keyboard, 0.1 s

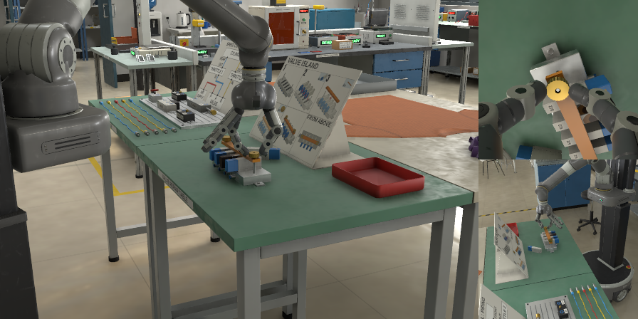R 32 395 1434, 0 100 0, -100 0 1, 24, tips 0 -25 176, 30 121 161, 0 22 178, -30 121 161. Camera 1289, 0 29 96, 100 1 0

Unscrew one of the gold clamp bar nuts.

> x17 thumb 0 -1 0
